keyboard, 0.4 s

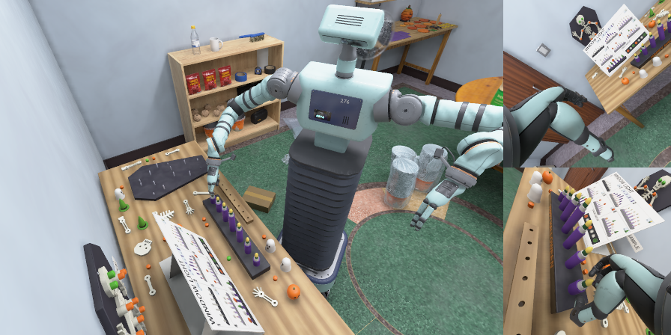R -176 871 871, 0 100 0, -24 0 -97, 27, tips 13 12 90, 13 67 92, 5 37 65. L 450 585 481, 0 100 0, 80 0 60, 81, tips 13 10 103, 18 -89 104, 3 -90 105. Base. Camera 957, -1 65 76, 100 2 0

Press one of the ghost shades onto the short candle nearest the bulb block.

R> r6 w1 z3 thumb -1 -3 1 index -1 3 0 L> d1
